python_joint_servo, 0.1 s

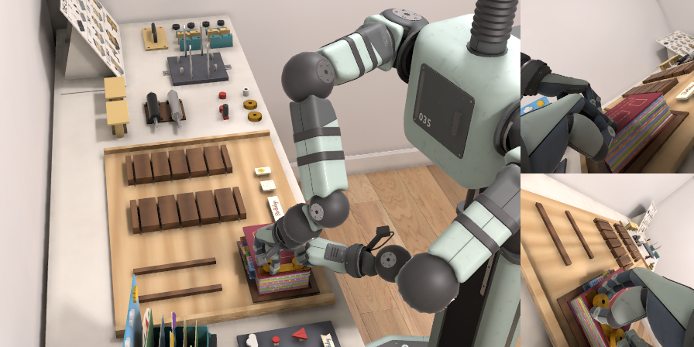R joints 102 -18 40 85 75 -20 92, 425 -90 86, 0 0 -100, 4 -100 0, 20, tips 13 22 105, 20 54 105, 5 56 106, -8 36 47. L joints 66 10 29 107 -73 39 -105, 343 -89 71, 20 -63 -75, -74 41 -53, 0, tips 18 -37 68, 14 -42 105, 5 -36 63, -8 -34 56. Torso joints 816. Base. Camera 905 812 1087, -36 -71 -60, -89 45 1
right.servo_j([1.777, -0.315, 0.697, 1.489, 1.312, -0.343, 1.601])
right.gripper.move(0.020)
right.move_thumb(0.013, 0.022, 0.105)
right.move_index(0.020, 0.054, 0.105)
right.move_middle(0.005, 0.056, 0.106)
right.move_ring(-0.008, 0.036, 0.047)
left.servo_j([1.150, 0.170, 0.500, 1.875, -1.266, 0.684, -1.826])
left.gripper.move(0.000)
left.move_thumb(0.018, -0.037, 0.068)
left.move_index(0.014, -0.042, 0.105)
left.move_middle(0.005, -0.036, 0.063)
left.move_ring(-0.008, -0.034, 0.056)
torso.move(0.816)
base.move(0.000, 0.000, 0.000)

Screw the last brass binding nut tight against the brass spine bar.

right.servo_j([1.857, -0.316, 0.672, 1.744, 1.207, -0.048, 1.435])
right.gripper.move(0.022)
right.move_thumb(0.012, 0.021, 0.105)
right.move_index(0.020, 0.055, 0.105)
right.move_middle(0.005, 0.057, 0.106)
right.move_ring(-0.008, 0.035, 0.048)
left.servo_j([1.152, 0.170, 0.501, 1.876, -1.263, 0.686, -1.824])
left.move_thumb(0.019, -0.037, 0.068)
left.move_index(0.013, -0.046, 0.105)
torso.move(0.814)
